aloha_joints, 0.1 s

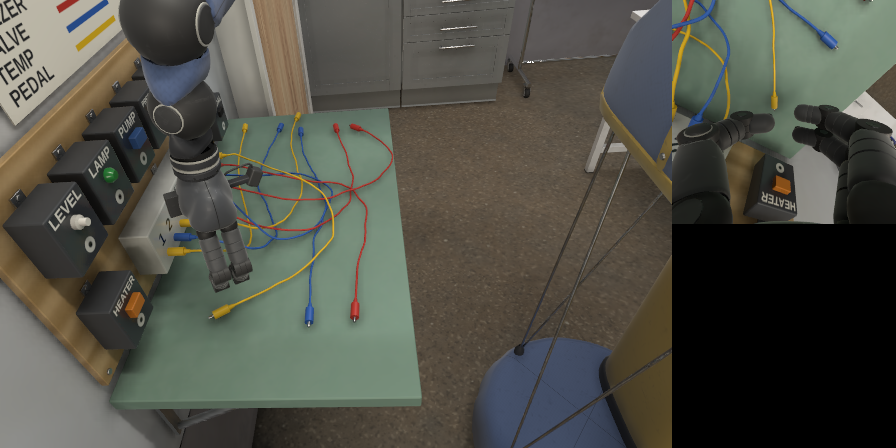R joints 100 13 -112 95 -65 4 49, 776 84 922, 8 7 -99, -54 84 1, 22, tips 0 -23 159, 15 21 160, -15 22 160. Torso joints 731. Base. Camera 534 523 1410, 10 -73 -67, -99 -4 -9
[1.748, 0.223, -1.949, 1.655, -1.140, 0.069, 0.860, 0.14, 0.000, -0.023, 0.159, 0.015, 0.021, 0.160, -0.015, 0.022, 0.160, 0.731, 0.000, 0.000, 0.000]

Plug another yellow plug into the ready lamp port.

[1.727, 0.192, -1.959, 1.596, -1.129, 0.065, 0.822, 0.14, 0.000, -0.023, 0.158, 0.015, 0.021, 0.160, -0.015, 0.021, 0.160, 0.731, 0.000, 0.000, 0.000]
